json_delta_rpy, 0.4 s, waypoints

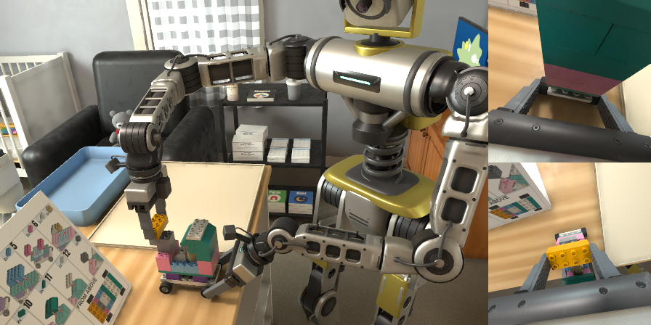R 517 -200 164, 0 0 -100, -76 -65 0, 62. L 437 -107 22, 51 -57 -64, -75 -66 0, 89. Base. Camera 787 502 686, -53 -71 -47, -78 62 -6

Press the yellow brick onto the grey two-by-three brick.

{"right": {"position": {"x": 0.1, "y": -0.3, "z": -7.3}, "rotation": {"roll": 0.0, "pitch": 0.0, "yaw": 0.1}, "grip": 0.48}, "left": {"position": {"x": 0.8, "y": 0.2, "z": -1.9}, "rotation": {"roll": -0.4, "pitch": 0.1, "yaw": 0.8}, "grip": 0.64}}
